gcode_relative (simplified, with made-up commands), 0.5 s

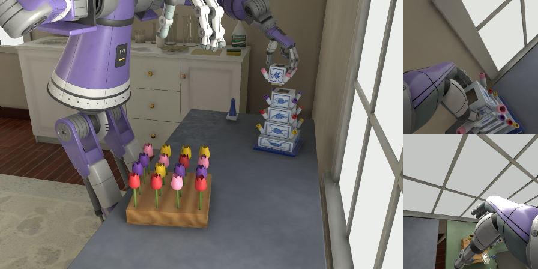R 538 -430 526, 0 0 -100, 97 -26 0, 96, tips 15 -12 123, 21 106 124, 4 106 125, -13 107 122. L 464 330 304, -1 0 -100, -100 -4 1, 52, tips 15 -11 124, 24 -77 125, 6 -78 125, -11 -43 55. Base. Camera 836 -944 622, -43 81 -40, 88 47 1

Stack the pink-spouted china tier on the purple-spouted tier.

T2 G91 G1 X11.0 Y24.5 Z-24.9 A-0.2 B0.1 C1.4 S36.8
